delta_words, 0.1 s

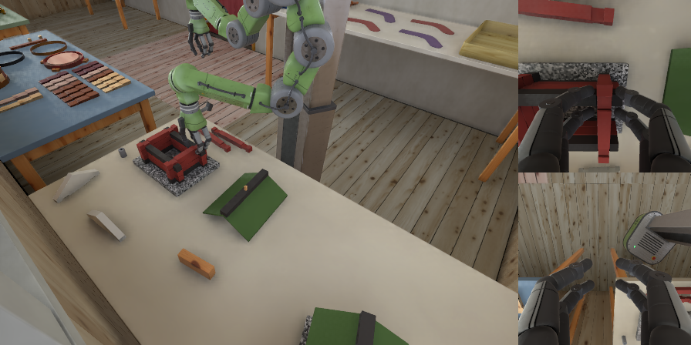R -263 540 1353, 1 100 1, 77 0 -64, 33, tips 19 -25 146, 18 24 146, -18 24 147, -18 -24 147. L -219 651 803, 0 100 0, 75 0 -66, 30, tips 19 23 146, 18 -23 147, -18 -23 146, -18 23 146. Base. Camera 756, 0 70 72, 100 0 0

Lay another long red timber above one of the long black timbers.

R left 52 down 1 near 49 ccw 7 open 1t500500500i500500500m500500500r500500500 L up 11 near 1 open 5t500503500i500499500m500498500r500501500 B500500500
